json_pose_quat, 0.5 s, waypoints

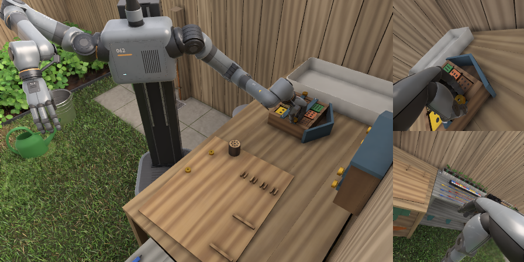R 451 -260 354, 0 1 -100, 94 34 1, 96, tips 17 -13 122, 29 106 123, 6 107 125, -18 107 121. L 250 668 98, 0 0 -100, 48 -88 0, 21, tips 17 -27 124, 25 -63 125, 6 -65 125, -13 -40 66. Base. Camera 1196 232 946, -73 -1 -68, 3 100 -5
{"right": {"position": [0.451, -0.260, 0.354], "rotation": [0.000, -0.576, -0.817, -0.004], "gripper": 0.096, "thumb": [0.017, -0.013, 0.122], "index": [0.029, 0.106, 0.123], "middle": [0.006, 0.107, 0.125], "ring": [-0.018, 0.107, 0.121]}, "left": {"position": [0.250, 0.668, 0.098], "rotation": [0.002, 0.968, 0.249, 0.001], "gripper": 0.021, "thumb": [0.017, -0.027, 0.124], "index": [0.025, -0.063, 0.125], "middle": [0.006, -0.065, 0.125], "ring": [-0.013, -0.040, 0.066]}, "base": [0.000, 0.000, 0.000]}

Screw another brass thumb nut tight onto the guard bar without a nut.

{"right": {"position": [0.451, -0.260, 0.353], "rotation": [-0.003, -0.576, -0.817, -0.002]}, "left": {"position": [0.251, 0.666, 0.097], "rotation": [0.007, 0.995, -0.098, 0.006], "gripper": 0.001, "thumb": [0.019, -0.049, 0.116], "index": [0.024, -0.049, 0.121], "middle": [0.006, -0.054, 0.120], "ring": [-0.013, -0.040, 0.063]}, "base": [0.000, 0.000, -0.001]}
